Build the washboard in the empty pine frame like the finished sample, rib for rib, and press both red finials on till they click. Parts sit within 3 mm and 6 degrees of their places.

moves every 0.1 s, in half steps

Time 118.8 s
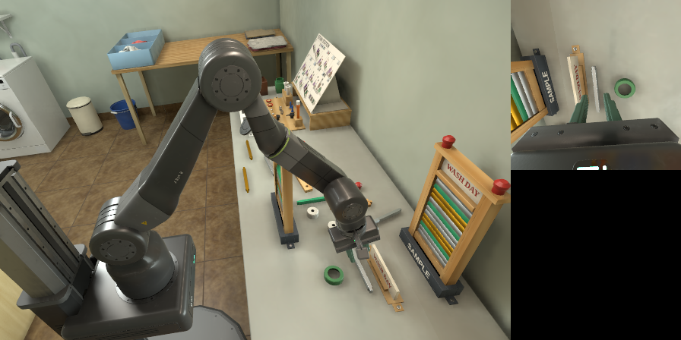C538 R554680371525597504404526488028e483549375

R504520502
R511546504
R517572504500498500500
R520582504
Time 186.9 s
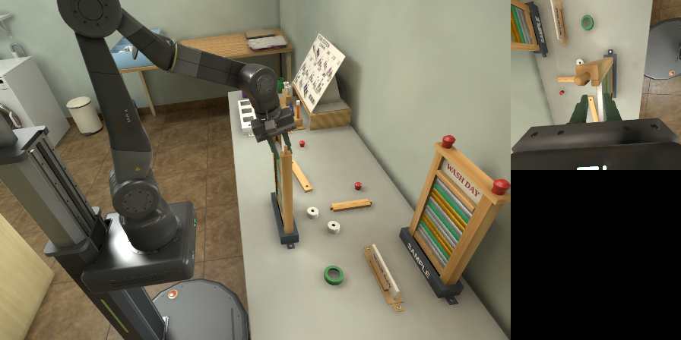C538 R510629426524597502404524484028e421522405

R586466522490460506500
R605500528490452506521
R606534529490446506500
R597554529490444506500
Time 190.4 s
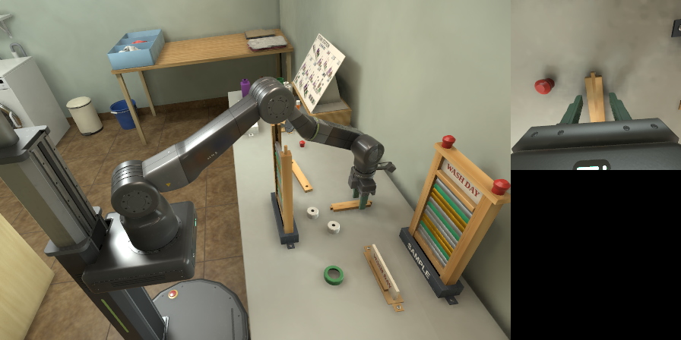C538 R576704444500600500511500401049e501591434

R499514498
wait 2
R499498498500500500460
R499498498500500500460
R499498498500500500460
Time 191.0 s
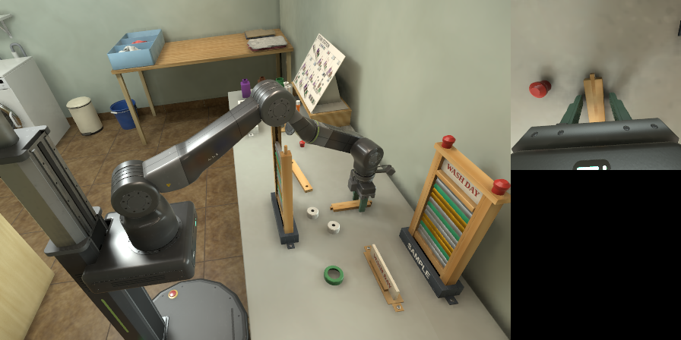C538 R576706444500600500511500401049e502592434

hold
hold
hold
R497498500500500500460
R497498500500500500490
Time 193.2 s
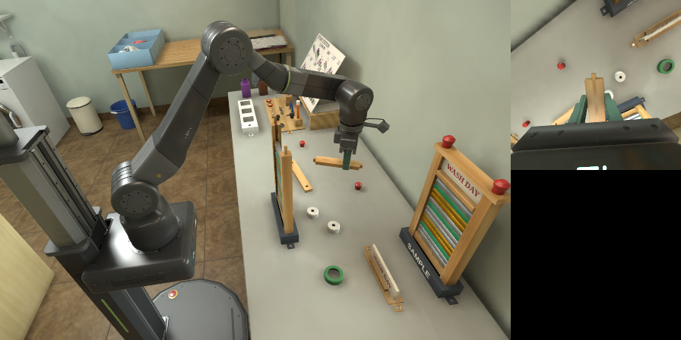C538 R557651439500600502463502407030e475550425

R432386480503558503500
R432386480501558504500
R432386480501558504500
R429388480500558503500
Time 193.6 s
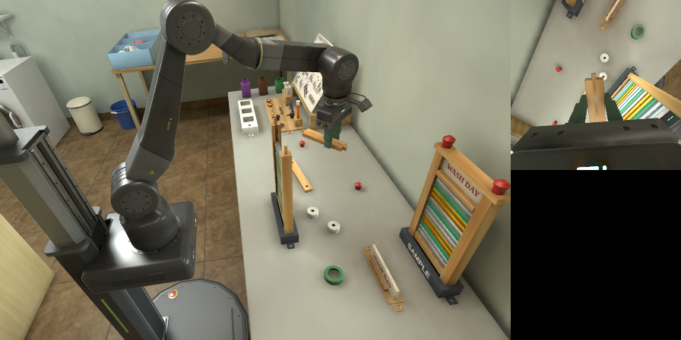C538 R543627435500600503428502431030e457536418

R425392478500558503500
R416398478501554504500
R409408476503552503500
R397438471501546502500
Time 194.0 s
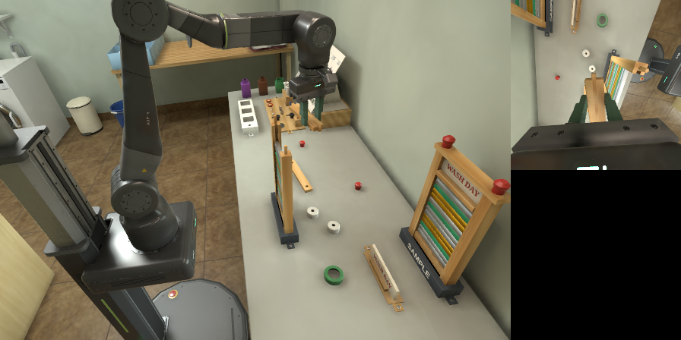C538 R526606431500600504406501465030e437526410

R393470469500540503500
R415508476500530503500
R447534485500518503500
R478538493500508503500
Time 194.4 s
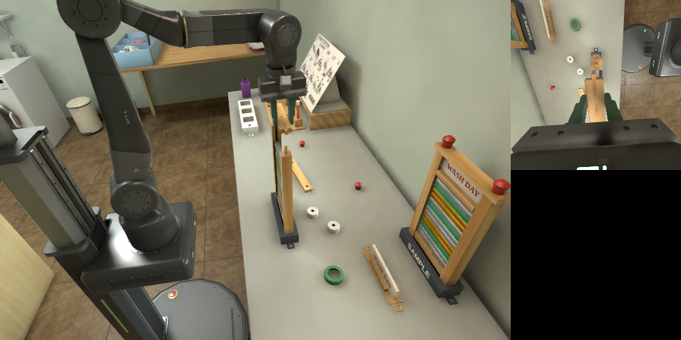C538 R508606426500600504401500487030e421522404

R494526500
R500512500
hold
hold
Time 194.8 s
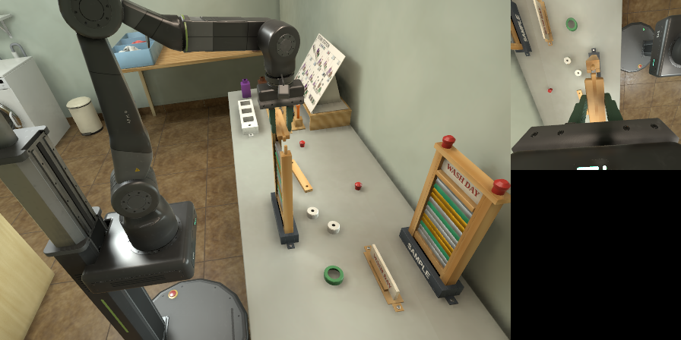C538 R507609426499600504401499488030e422522405

hold
R500516500
R501532502
R500536503
R498528504
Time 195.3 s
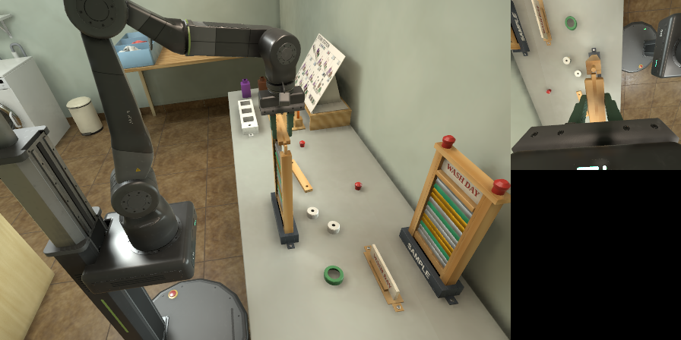C538 R508615426499600504401499488030e424522405

R497520503
R499516498
R500512494
R501508492499500498500
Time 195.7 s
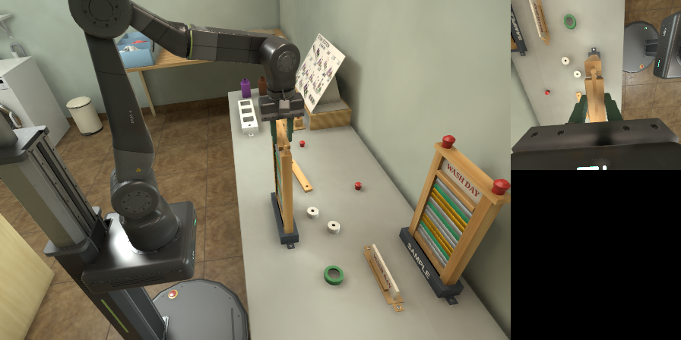C538 R508619426499600504401499488030e425523406

R499504493496498498500
R497504497494498500500
R497504500494500500500
R499504498
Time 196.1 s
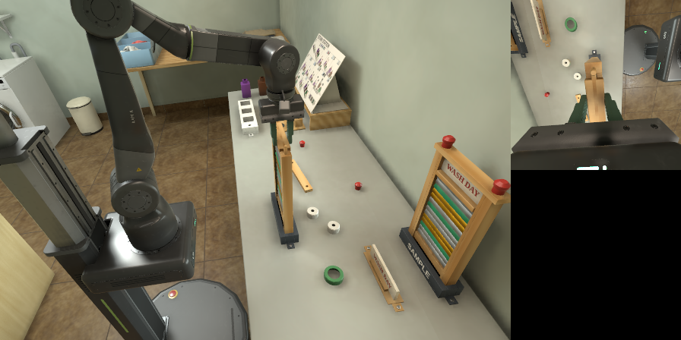C538 R508620426499600501401500487030e426523407

R499502498
hold
hold
R499518498
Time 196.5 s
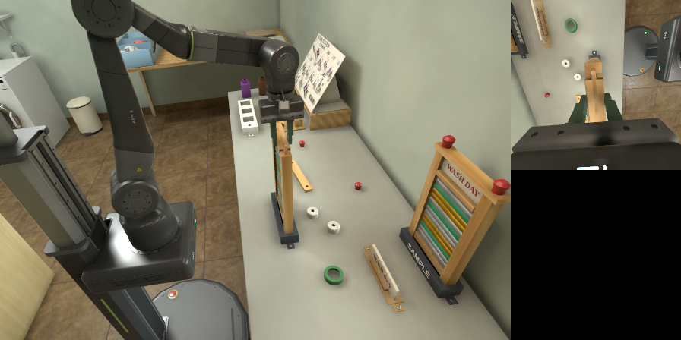C538 R508620426500600500401500487030e426523407

R499536498
R500550500
R498552501
R497544500
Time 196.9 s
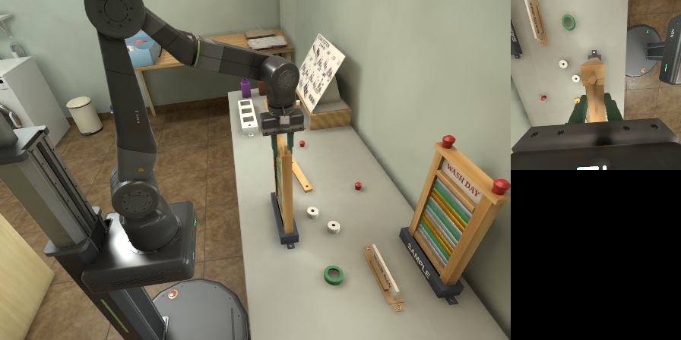C538 R508631426499600500401499487030e430524409

R497530500500500500513
R499514498
hold
hold
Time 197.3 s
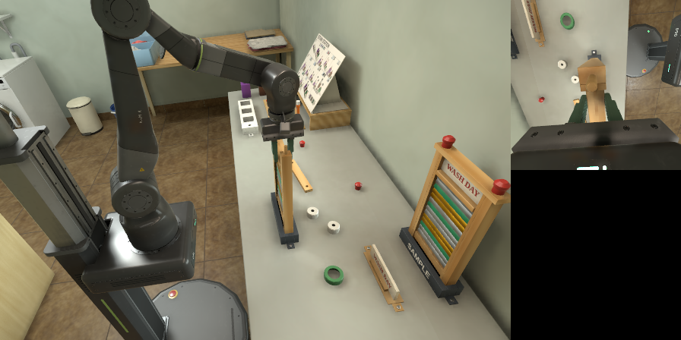C538 R508634426499600500401499487036e432524410

hold
hold
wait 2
R498474501
R506448498
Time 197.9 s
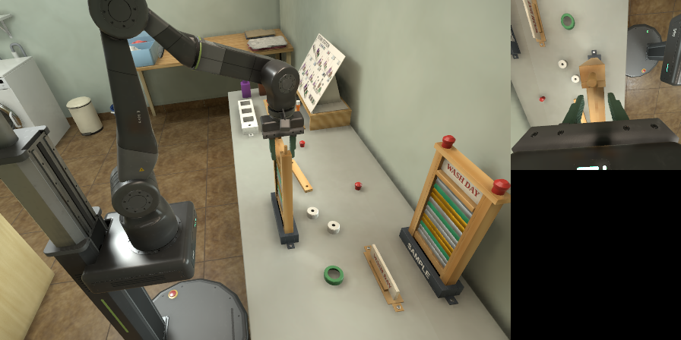C538 R508630426499600500401499487043e431524409

R534434484
R566442469
R591474452
R599510437500500500482
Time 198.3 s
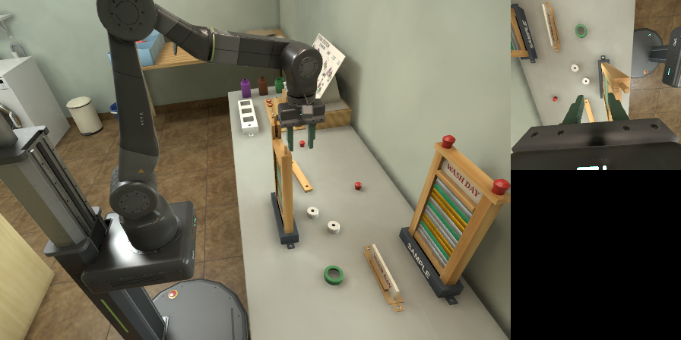C538 R522622418499600500401499487043e436525408

R594540428
R584556423
R576568423
R570576422
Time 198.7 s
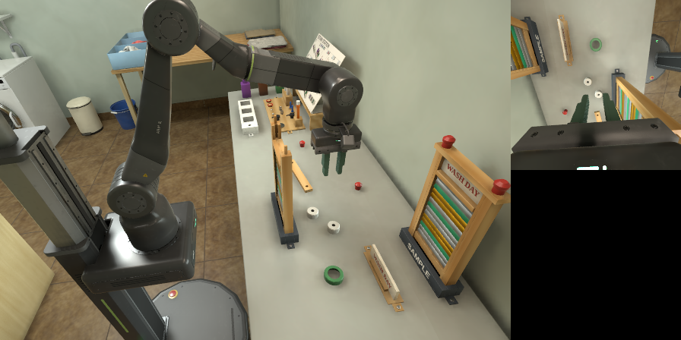C538 R541634402499600501401499487025e456533406

R569578424
R569578424
R569578424499502498500
R567580422
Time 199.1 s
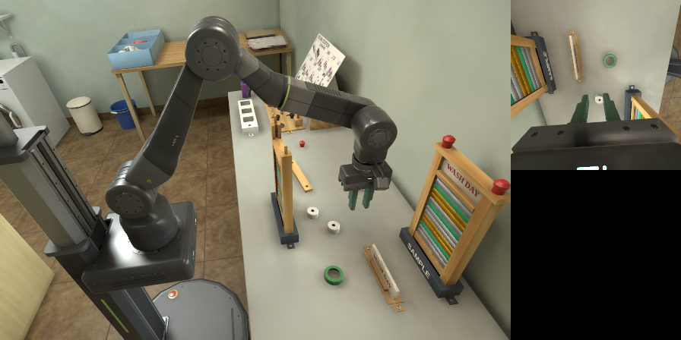C538 R556651386499600500401499488025e475545401

R569578424500502497500
R567576425
R561572430
R553564440
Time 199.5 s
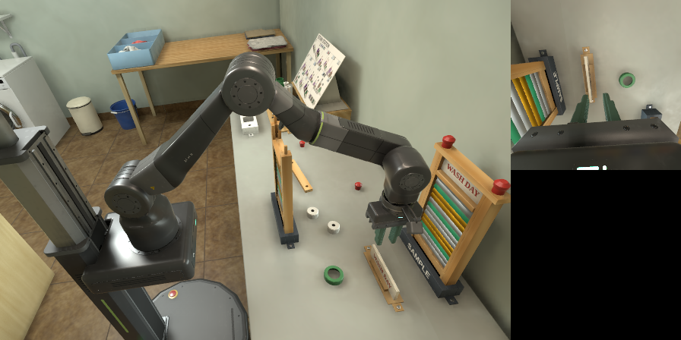C538 R570667370499600501401499489025e490561393

R538548458
R523534475
R509516489
R502504499499500498500
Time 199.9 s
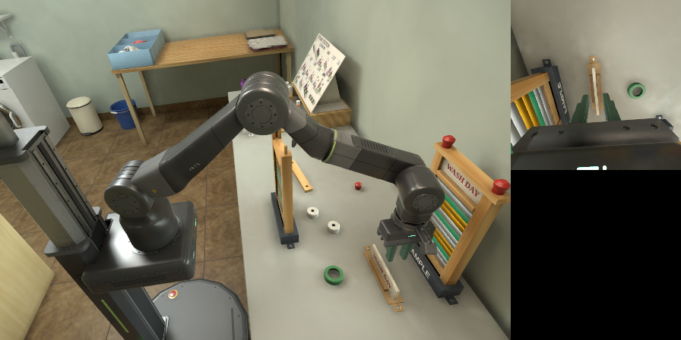C538 R574673365500600501401500489025e497570389

hold
hold
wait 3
R497498503
hold
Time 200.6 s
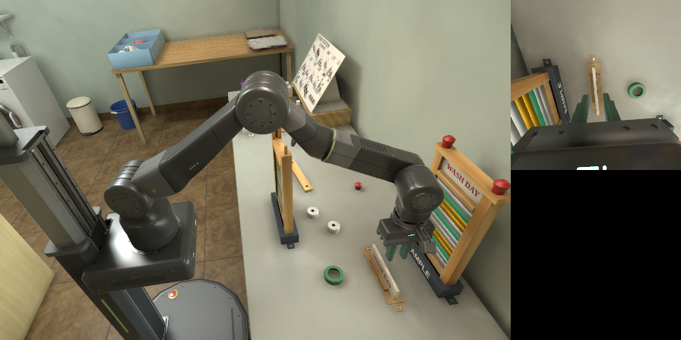C538 R574673365500600500401500489025e497570389

hold
hold
R500522503
R500550503
R500576503
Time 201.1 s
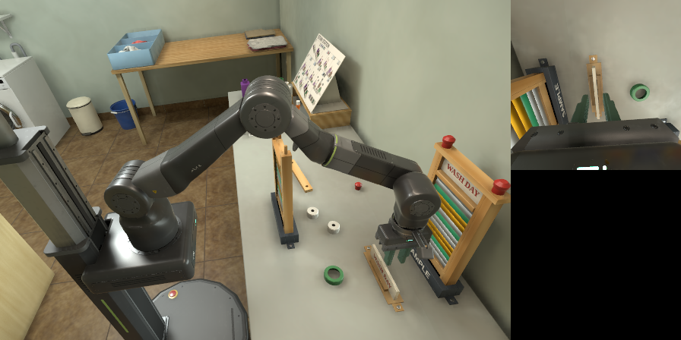C538 R575681366500600500401500489025e498572389

R500584503
R497578503
R497564503
R498548501
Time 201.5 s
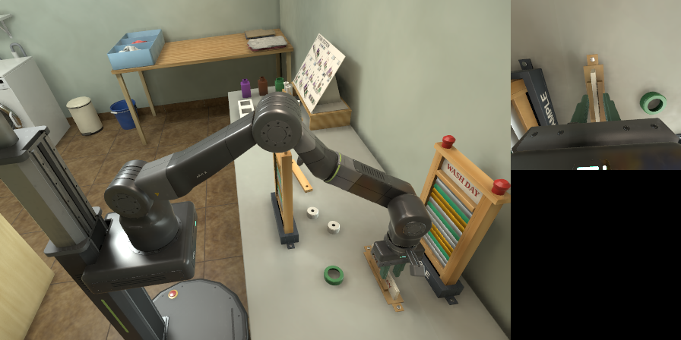C538 R575697366500600500401500489025e503581389

R498532501
R497514500
R497502500
hold
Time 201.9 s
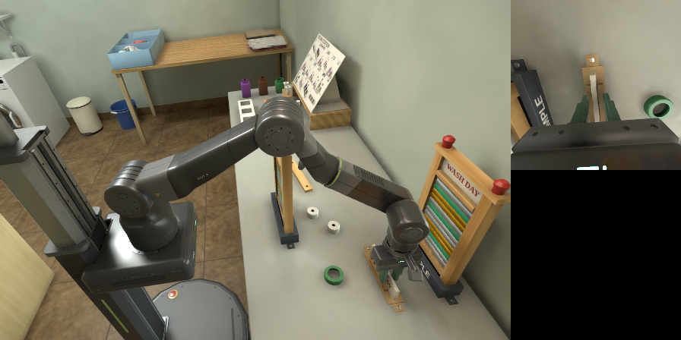C538 R574700366500600500401500489025e505584389

R498498501500500500474
hold
hold
hold
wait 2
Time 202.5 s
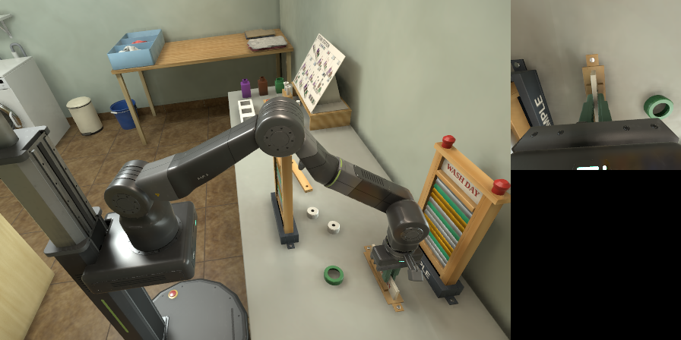C538 R574700366500600500401500489006e505584389

hold
hold
R498472501
R498444501
R492412507
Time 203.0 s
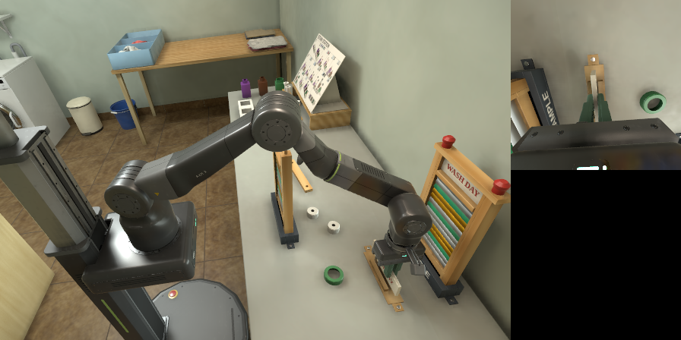C538 R574692366500600500401500489006e503581389

R481396514
R467384526
R458384537
R449388545
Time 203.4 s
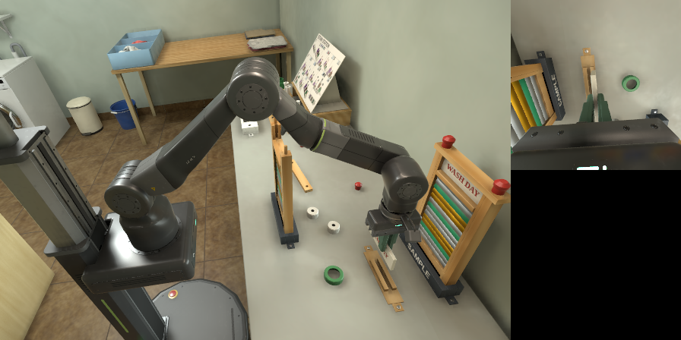C538 R568668372500600500401500489006e493564392

R443392550
R439394551
R438396554
R437400556
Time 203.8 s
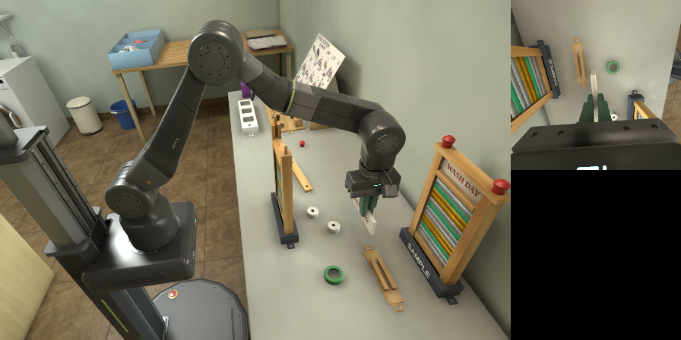C538 R555646383500600500401500489006e476546398

R435400557
R435400557
R435400557
R435402557
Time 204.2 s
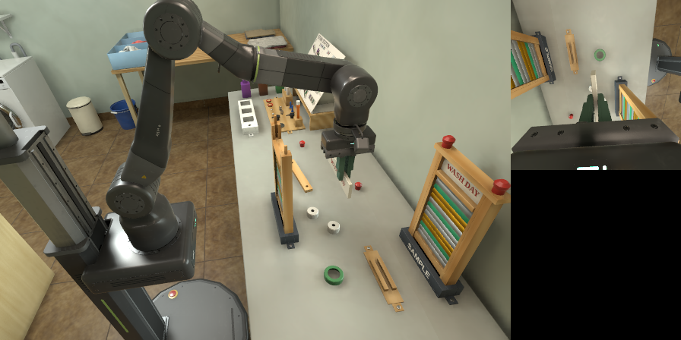C538 R542625395500600500401500489006e458534403

R434402558503500500500
R432404559
R431406561
R426414565503498503500
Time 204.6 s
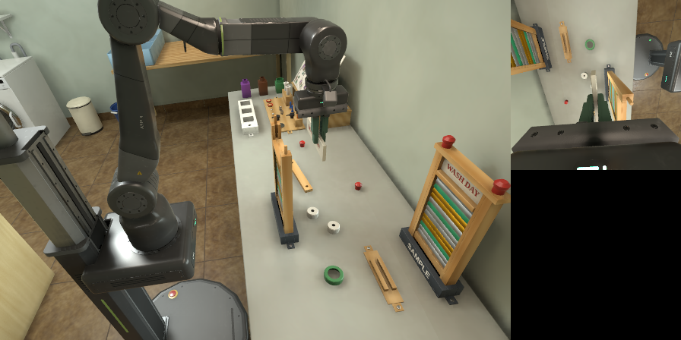C538 R527605408500600501401501489006e439526405

R420426570
R416452574
R416482574
R437516556503500500500
